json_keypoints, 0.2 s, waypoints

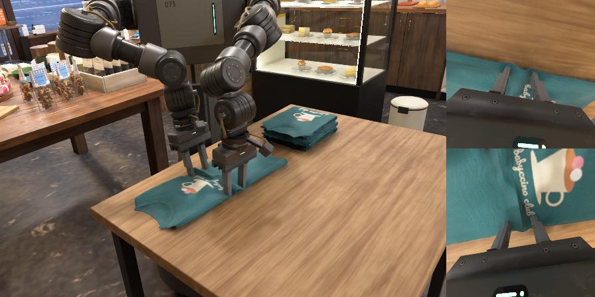R 515 -45 18, 17 13 -98, 58 -81 -1, 42. L 630 39 16, -6 -4 -100, 58 -81 0, 42. Camera 1409 -82 509, -89 11 -44, 15 99 -6
{"right": {"points": [494.7, -60.3, 135.1, 496.7, -19.5, 18.1, 532.8, -69.6, 17.5]}, "left": {"points": [636.4, 44.1, 135.8, 647.6, 14.0, 16.2, 611.9, 64.2, 16.1]}}

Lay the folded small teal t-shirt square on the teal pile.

{"right": {"points": [495.6, -61.8, 132.9, 498.8, -22.7, 15.9, 532.6, -69.6, 15.4]}, "left": {"points": [637.6, 42.4, 133.7, 647.6, 13.9, 14.1, 614.2, 60.8, 13.9]}}
